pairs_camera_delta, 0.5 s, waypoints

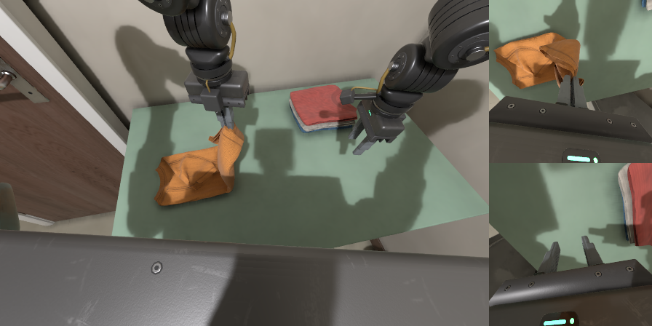R 300 -54 496, 0 51 86, 6 -86 51, 43. L -39 -91 431, 11 53 84, 96 15 -22, 4. Base. Camera 530, 0 -51 -86

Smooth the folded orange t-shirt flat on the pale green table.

R: position x=+0 y=+0 z=+0 | L: position x=+46 y=+8 z=+23 rotation rx=+1.5 ry=+4.0 rz=+15.1 grip=+2 | base forward=+0 left=+0 turn_left=+0.0
